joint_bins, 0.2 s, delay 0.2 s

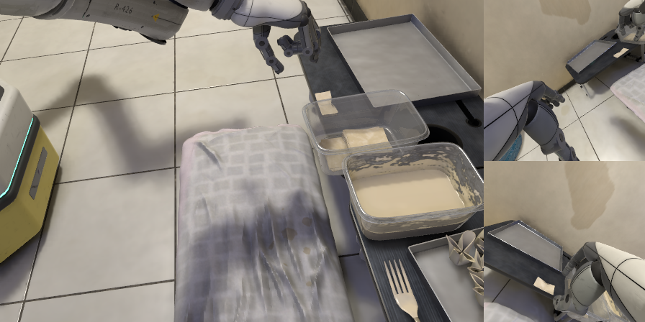R joints 98 34 -114 85 42 -53 110, 823 -59 343, 26 -3 -97, 96 -11 26, 26, tips 14 21 134, 16 81 135, 7 47 81, -11 43 71. L joints 42 53 -25 123 46 -98 52, 632 282 406, 0 0 -100, -100 0 0, 104, tips 9 10 133, 25 -112 135, 6 -113 135, -11 -113 131. Torso joints 79. Camera 700 -639 750, 1 67 -74, 99 -11 -8

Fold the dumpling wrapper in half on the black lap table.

128 129 128 132 126 125 130 64 128 128 128 128 128 128 128 128 128 128 128 128 128 128 128 128 128 128 128 255 128 128 128 128 128 128 128 128 128 128 128 128 128
